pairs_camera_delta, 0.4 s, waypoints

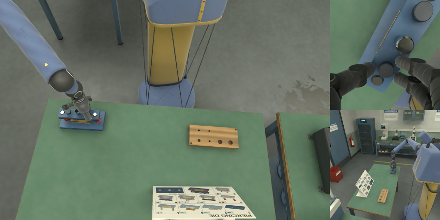R -405 14 1263, -7 39 92, -40 -85 34, 31, tips 0 -28 177, 15 26 178, -15 26 178. Base. Camera 1323, 7 -40 -91

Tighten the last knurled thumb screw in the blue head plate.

position x=+0 y=+0 z=+0 grip=-10 thumb thumb_x=+0 thumb_y=+5 thumb_z=+0 index index_x=+0 index_y=-5 index_z=+0 middle middle_x=+0 middle_y=-4 middle_z=+0 | base forward=+0 left=+0 turn_left=+0.0
